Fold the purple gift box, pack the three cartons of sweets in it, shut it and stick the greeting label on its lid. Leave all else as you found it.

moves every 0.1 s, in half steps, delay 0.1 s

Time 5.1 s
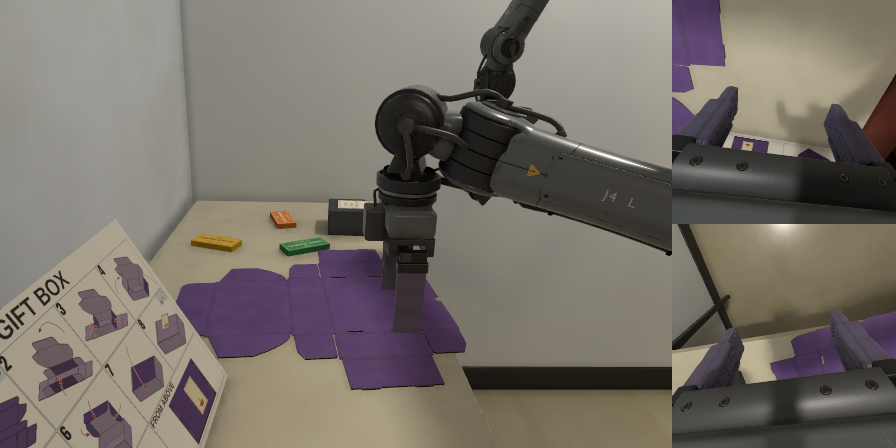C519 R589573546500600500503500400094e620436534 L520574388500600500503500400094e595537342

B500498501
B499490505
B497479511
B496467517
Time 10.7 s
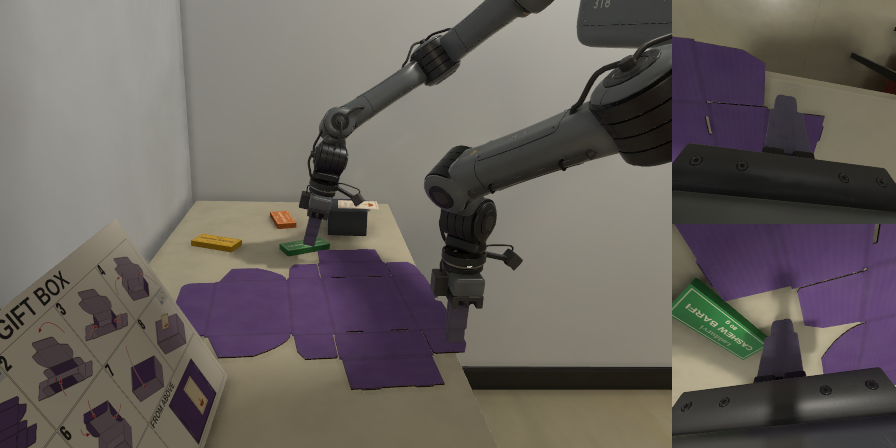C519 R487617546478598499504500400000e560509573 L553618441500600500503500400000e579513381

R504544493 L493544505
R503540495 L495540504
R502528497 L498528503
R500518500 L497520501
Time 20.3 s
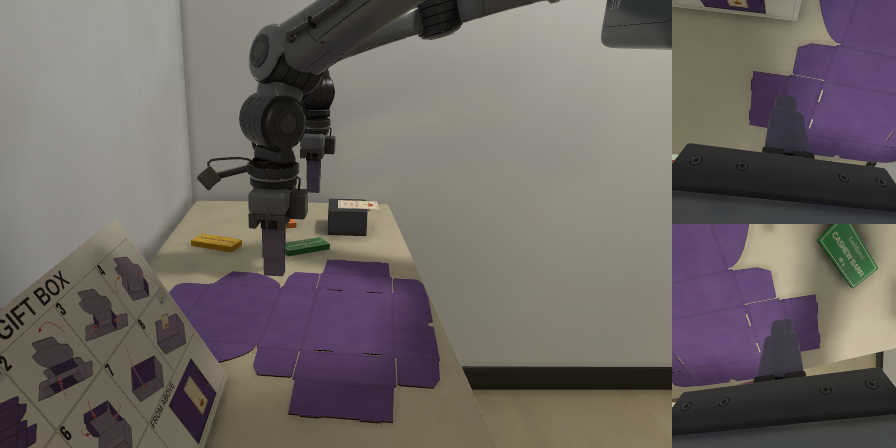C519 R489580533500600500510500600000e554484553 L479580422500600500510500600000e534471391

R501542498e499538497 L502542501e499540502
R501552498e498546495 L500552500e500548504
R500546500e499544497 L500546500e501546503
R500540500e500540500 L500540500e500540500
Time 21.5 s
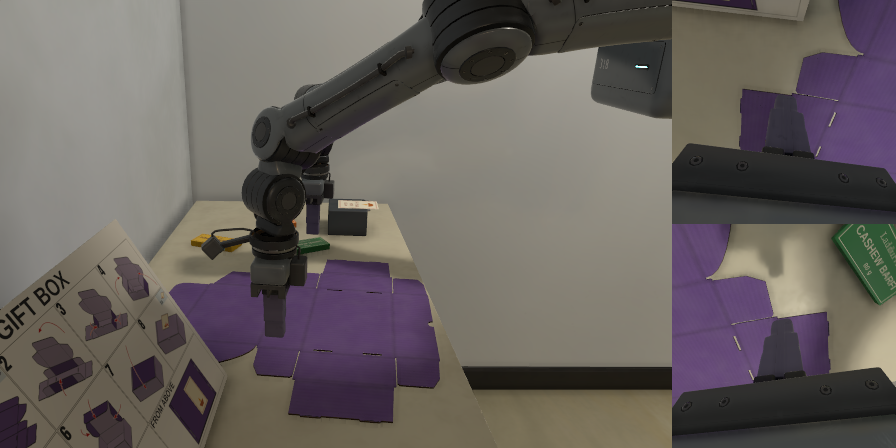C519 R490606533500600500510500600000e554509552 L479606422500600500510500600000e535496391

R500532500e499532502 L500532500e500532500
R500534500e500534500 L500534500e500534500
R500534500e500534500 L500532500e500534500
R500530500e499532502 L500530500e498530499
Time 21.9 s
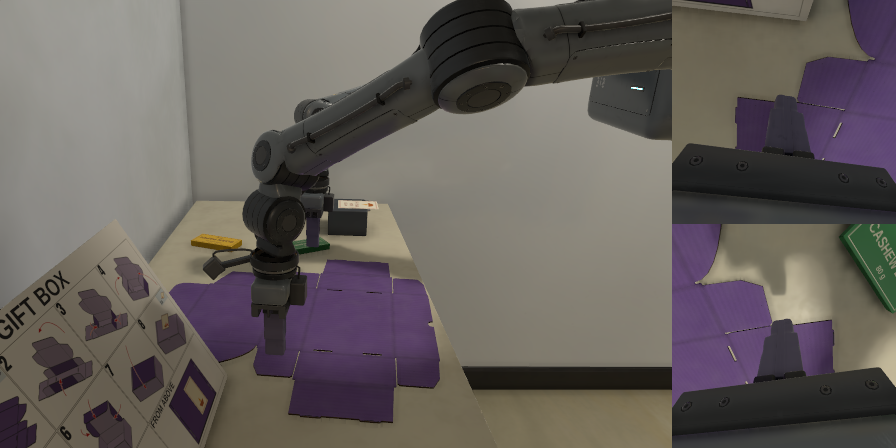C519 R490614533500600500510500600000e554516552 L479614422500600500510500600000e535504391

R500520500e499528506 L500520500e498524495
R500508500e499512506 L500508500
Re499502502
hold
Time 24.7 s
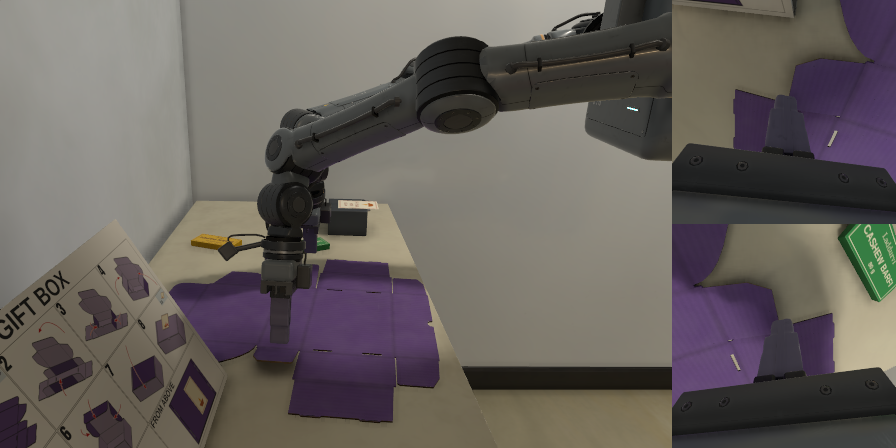C519 R489613527502597525509475596000e548519532 L480614429498597475509525596000e536512415

R503540527452500503500 L499538474548500497500
R504542525451500505500 L501542478549500495500
R503546511451500505500 L499546490549500495500
R500548500456500505500 L499548502546500496500
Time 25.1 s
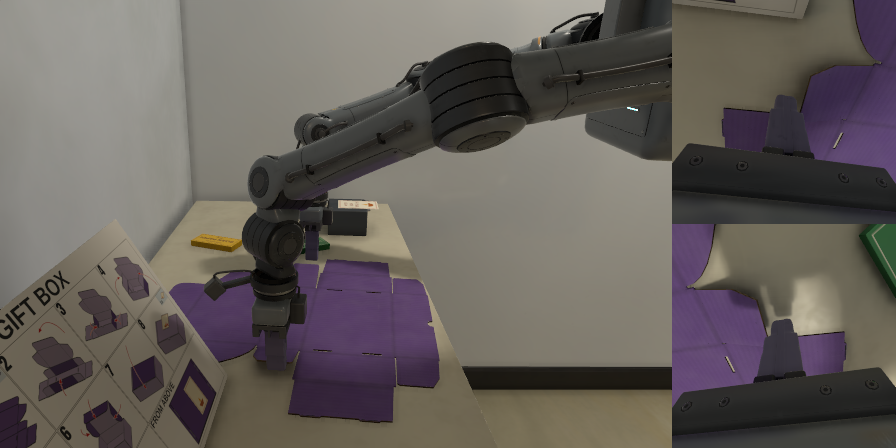C519 R489622532499600491509509599000e554522552 L479622424501600509509491599000e535514390

R499532497473500503500 L501532503526500499500
R499512497 L500512500509500500500
hold
hold
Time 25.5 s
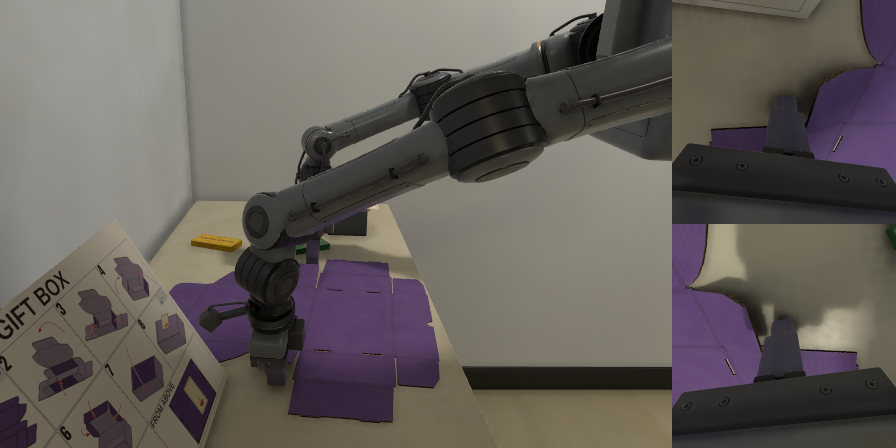C519 R489628531498597474509526596000e557527554 L479628424502597526509474596000e538520383

R499494490493500501500 L500494512505500498500
R496484479486500501500 L502484524513500498500
R494470469478500502500 L502470533522500498500
R495458460476500502500 L504460539526500499500
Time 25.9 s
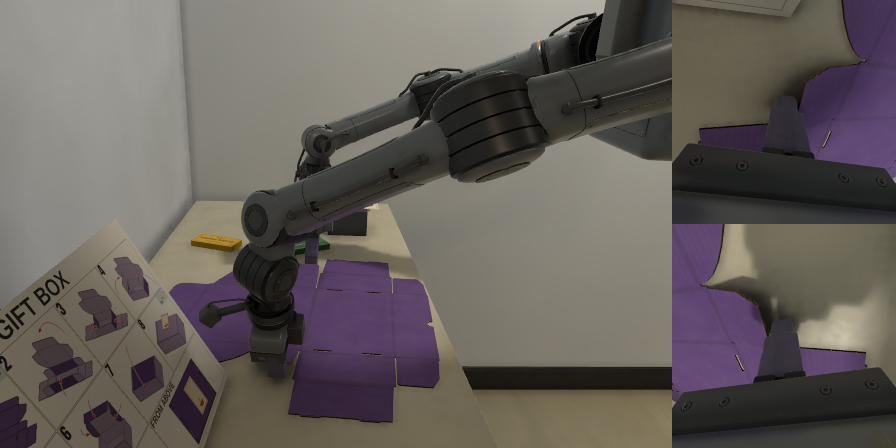C519 R489625528497594467509533594000e557527555 L479625428503595532509468594000e538520382

R496458442483500502500 L505458556519500499500
R495466426493500501500 L507464573
R493478423 L506476579
R491490422 L506492579
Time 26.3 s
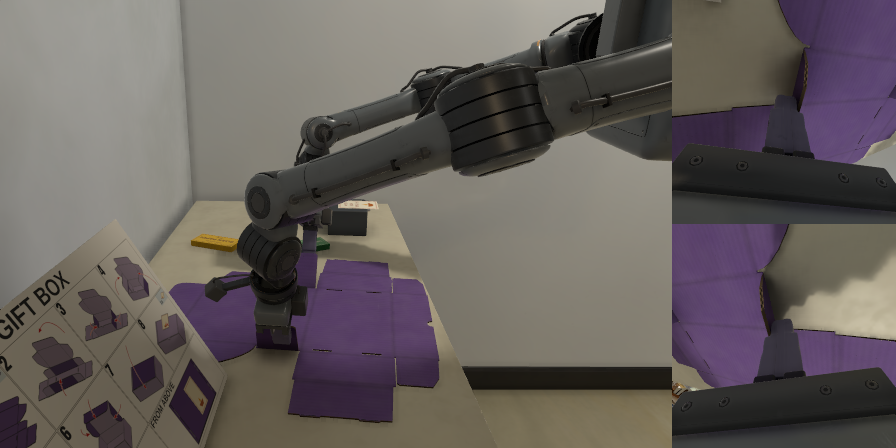C519 R487617516496591458508542590000e558526557 L480616441504591542508458590000e538518379

R494508425 L507510573
R495524435 L508526564
R497534452 L507534550
R498536467 L504534534
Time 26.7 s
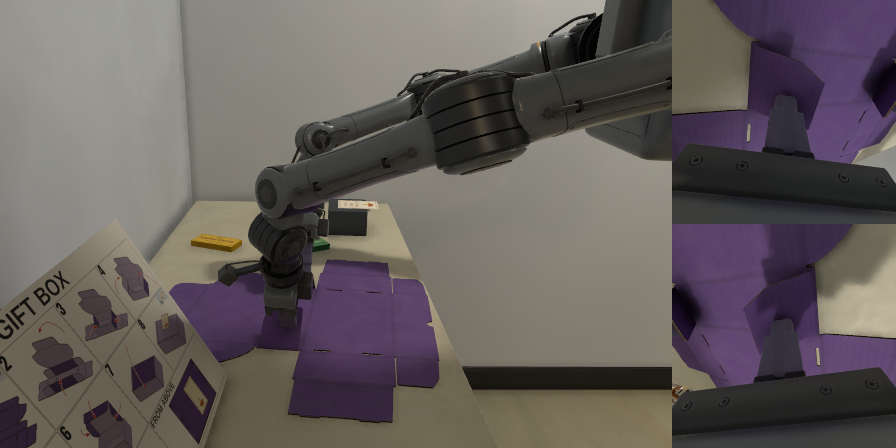C519 R486619500496591458508542590000e555528549 L482620456504591542508458590000e537520390

R498534478 L501534519
R499522486 L500522512
R499474493 L500474509
R498424495 L501424507
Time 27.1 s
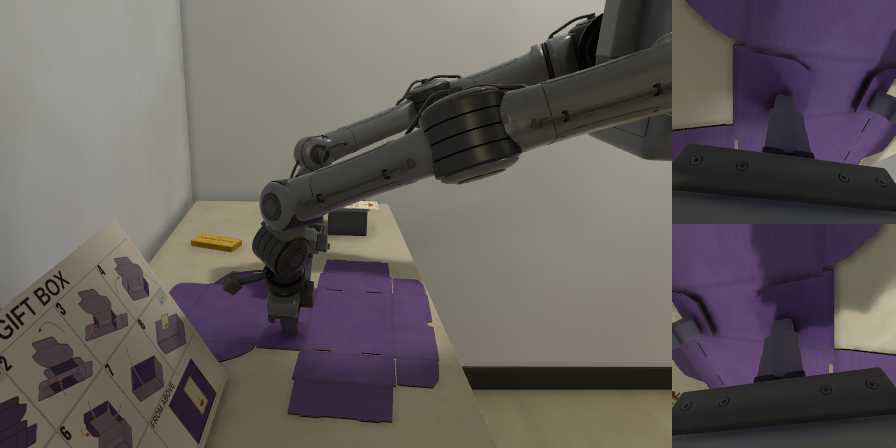C519 R486625496496591458508542590000e554531541 L482625460504591542508458590000e538525398

R497398498 L497398505
R503400502 L502400497
R521430532507500499500 L515430465493500501500
R539464565515500497500 L526464430484500500500
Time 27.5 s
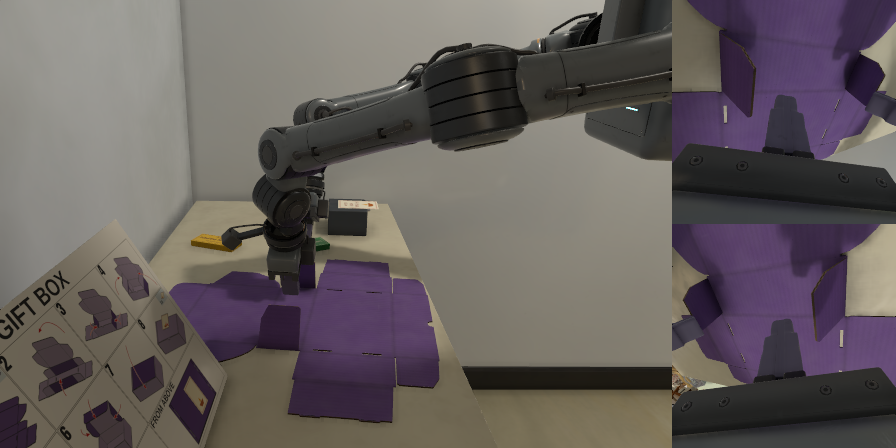C519 R486604497496591459508541591000e554523552 L483604460503591541508458591000e535514389

R551488586518500496500 L533488408482502499500
R551500593520500497500e530478565 L535502400481502501500
R551508593520500497500e530472561 L535508396478500502500
R551514593520498497500 L536512399479500500500
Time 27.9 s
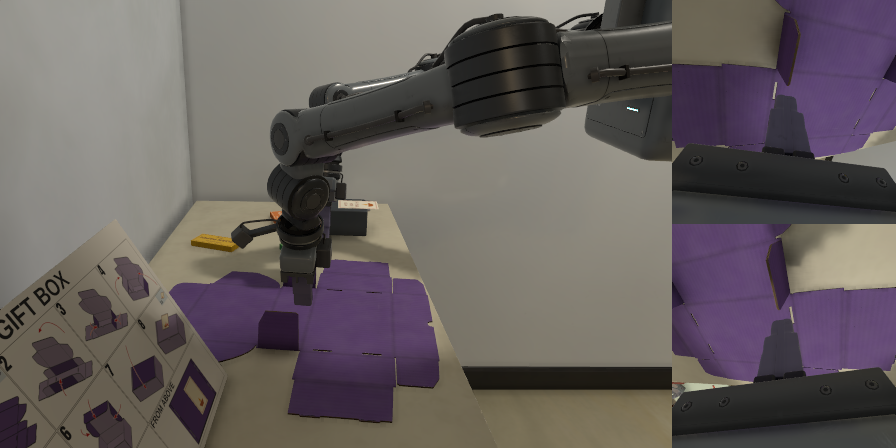C519 R497602515497596472509528596000e561519566 L490602439502596528509472596000e538508374

R551522593520500497500 L534522402479500500500e520484452
R551532588520500497500 L533532404481500501500
R549542585518500496500 L531542407481500501500
R546550581518500496500 L530550409481500501500
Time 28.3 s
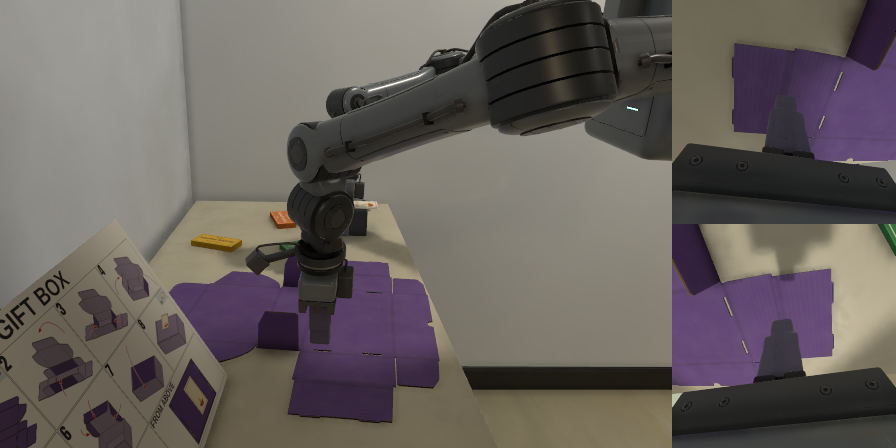C519 R508607535499599487509513599000e568516577 L497607417501599513509487599000e542505362

R544554582517500498500 L528554413481500501500
R540552575516500500500 L526552421483500502500
R525532546512500500500 L517532452490500501500
L507510483
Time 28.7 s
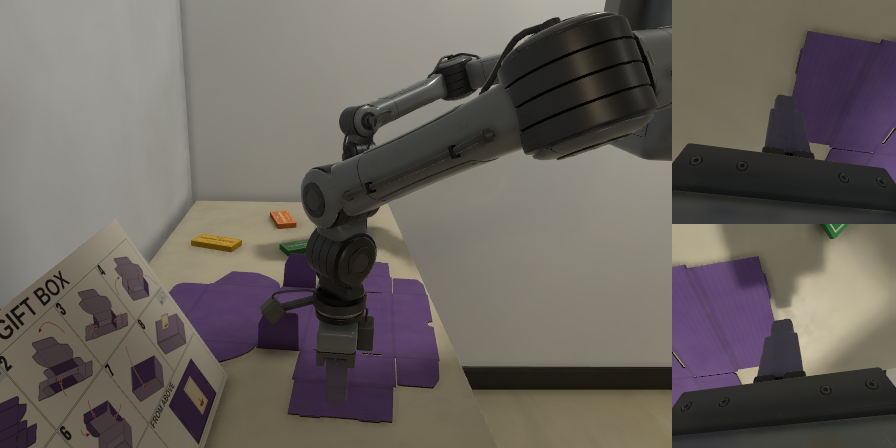C519 R517618552500600499509501600000e575519583 L503618400500600501509499600000e546508355

hold
R497498501
hold
hold
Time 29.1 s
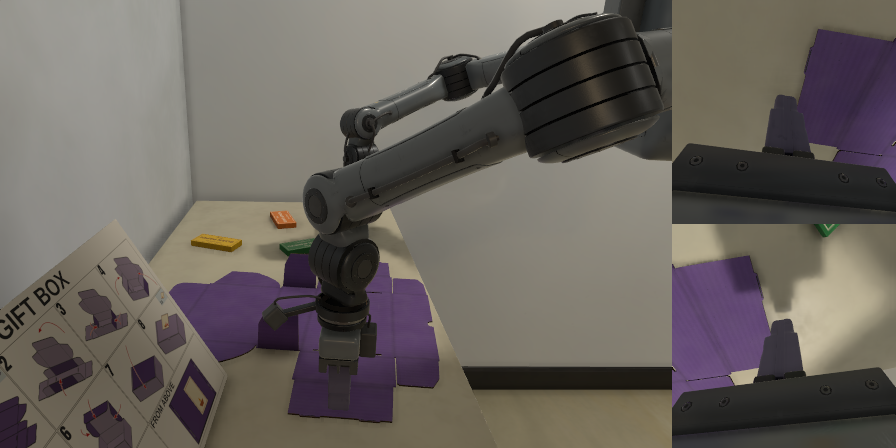C519 R517619552500600500509500600000e576519583 L503619399500600500509500600000e546509354

R499530493 L499530506
R500556488 L499556511
R505552491 L504552509
R502530497 L503528504
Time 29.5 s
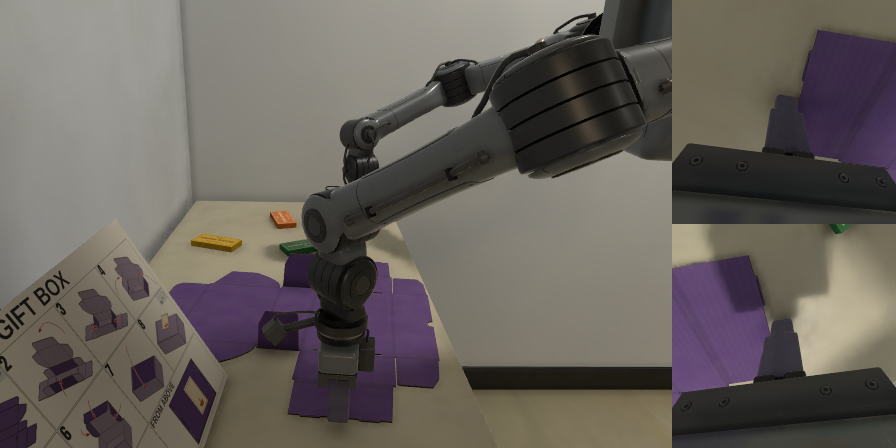C519 R517626551500600500509500600000e575522581 L503626400500600500509500600000e545512357

R498512492 L499512506
R499500486 L499502513
R499494486503500499500 L501492514495500502500
R499484493510500499500 L502482508490500501500
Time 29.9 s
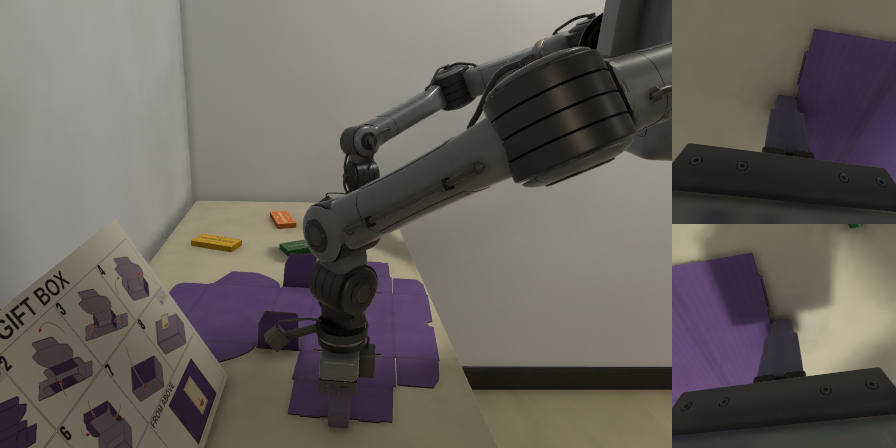C519 R517628549500600501509499600000e574524580 L503628402500600499509501600000e545515359

R497472494514500499500 L500474509486500501500
R497466489517500498500 L498466512481500501500e480476535
R496460482522500498500e464472471 L500462521478502502500e475474545
R497458473524498498500e452464459 L501460526476502502500
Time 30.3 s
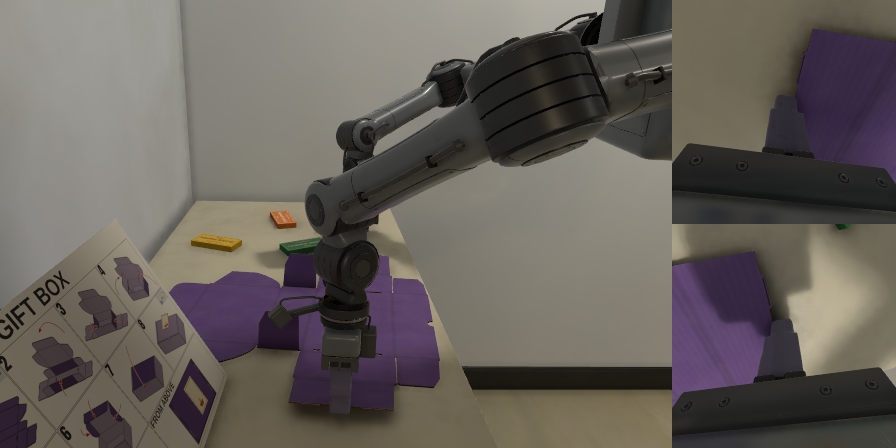C519 R517622549502599514510486599000e570522577 L504622403499599486509514599000e542511364

R496460466524498498500e449466448 L503460531476500502500
R497464464524500498500e449470439 L503462536476500502500
R496470459523500499500e448470429 L504470541476502502500e479484587
R496476461519498499500e454464431 L504476539482500504500e481478579
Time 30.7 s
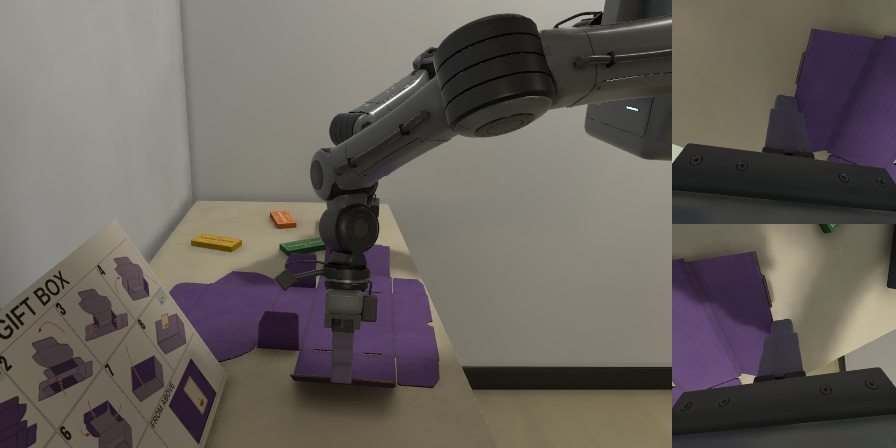C519 R517614544504594534509466594000e560515567 L504614408497594465509535593000e536508378

R498482487500498500500e484456484 L502484513502500501500
R503492520477500503500e522462551 L498494478522502498500
R506512551460500505500e561480603 L496512450539502496500
R513530558451500505500 L502528444549500495500e552510350
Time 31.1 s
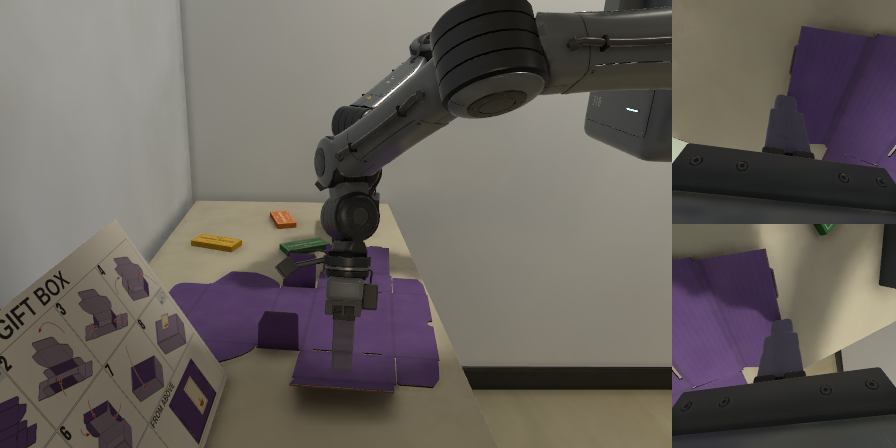C519 R517611544503595530509470595000e556506563 L504611407497595470509531595000e535503381

R541524514461500504500 L538524478540500497500
R569510458476500502500 L576510524524500498500
R581498429486500501500 L593498555514500499500
R583498425490500501500e517504514 L594500562510500499500
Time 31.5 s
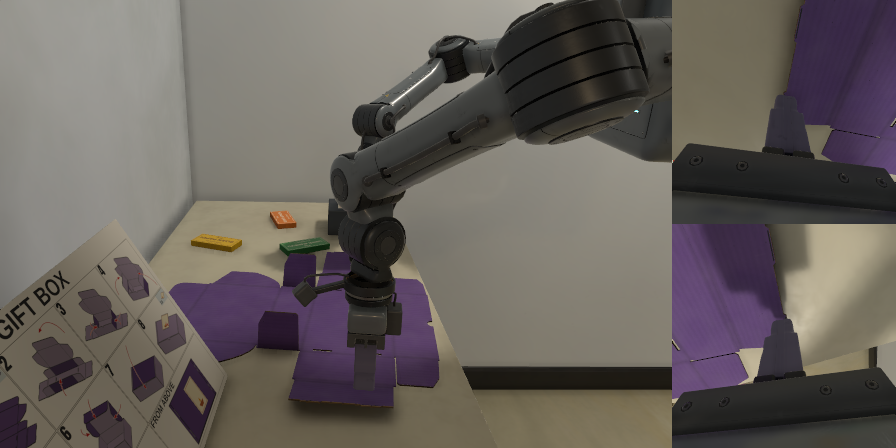C519 R527615543501600505509495599000e571507582 L515615406500600494510506599000e544505357

R577514428493500501500 L589514559507500499500
R564528439493500501500 L577528547507500499500
R538522464 L544520527
L513506510
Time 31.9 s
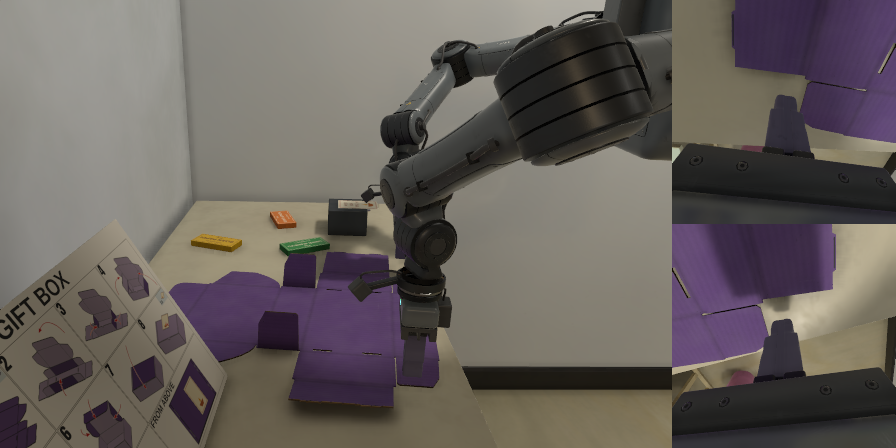C519 R543618529500600500509500600000e574510584 L533618418500600500510500600000e545509356

hold
hold
R500530496 L502532505
R499558493 L501558510
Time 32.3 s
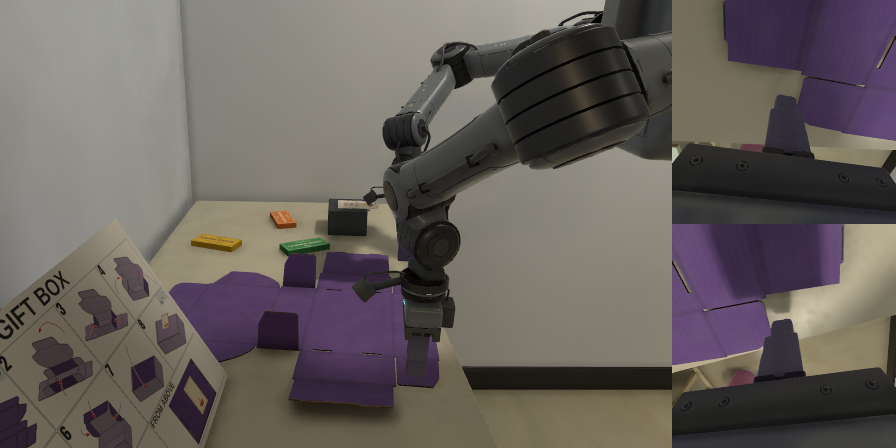C519 R543619528500600500509500600000e574511584 L533619418500600500510500600000e545510357

R498552495 L501550507
R497528496 L500528504
R498512492 L500512509
R500502488 L499502513
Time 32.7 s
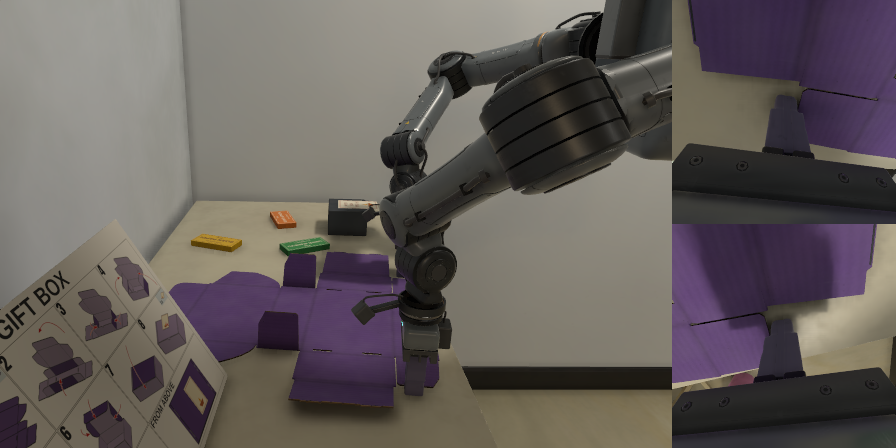C519 R543628527500600500509500600000e572517580 L533628420500600500510500600000e545516360

R500492488504500500500 L500492512496498500500
R499480493510500499500 L501480507488500500500
R498468492517500498500 L500468509483500502500
R496460486522500498500e452478450 L499460513478500502500e471476560
